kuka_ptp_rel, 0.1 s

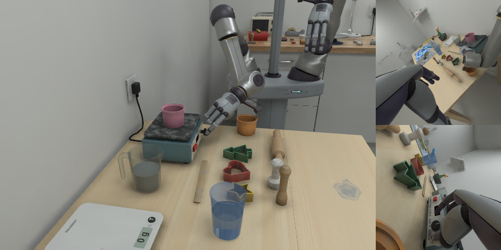R joints 8 51 108 -130 70 114, 637 -399 54, 7 -66 -74, 88 -31 36, 21, tips 16 21 137, 25 81 138, 6 36 98, -11 31 88. L joints -42 19 110 -43 35 44, 464 -10 302, 0 0 -100, -91 42 0, 106, tips 17 12 136, 28 -115 137, 5 -116 138, -18 -116 134. Camera 1600 -468 514, -91 0 -42, 1 100 -2

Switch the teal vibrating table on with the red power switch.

R: PTP_REL {A1 -2.10, A2 1.82, A3 -4.36, A4 4.72, A5 1.16, A6 -6.19}
